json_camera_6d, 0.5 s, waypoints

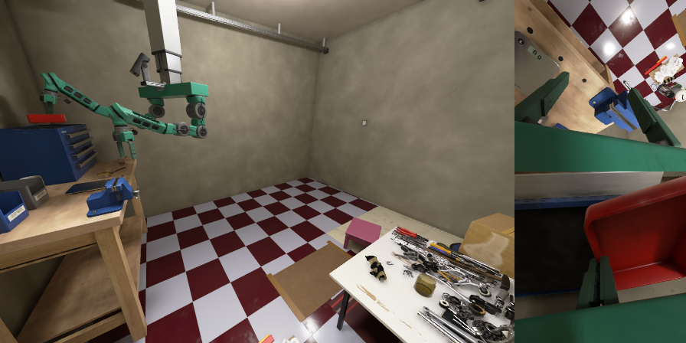R -1408 -370 1166, -18 98 12, 69 21 -69, 4. L -759 -93 1008, 0 95 32, 90 14 -41, 104. Base. Camera 928, 0 -95 -32
{"right": {"position": [-1.408, -0.370, 1.166], "rotation": [0.702, 0.038, 0.711, 0.690, 0.213, -0.692], "gripper": 0.004}, "left": {"position": [-0.759, -0.093, 1.008], "rotation": [0.432, -0.288, 0.855, 0.902, 0.138, -0.409], "gripper": 0.104}, "base": [0.000, 0.000, 0.000]}

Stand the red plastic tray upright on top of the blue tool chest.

{"right": {"position": [-1.541, -0.403, 1.271], "rotation": [0.827, 0.090, 0.555, 0.520, 0.253, -0.816], "gripper": 0.000}, "left": {"position": [-0.759, -0.093, 1.008], "rotation": [0.432, -0.288, 0.855, 0.902, 0.137, -0.410], "gripper": 0.104}, "base": [0.000, 0.000, 0.000]}
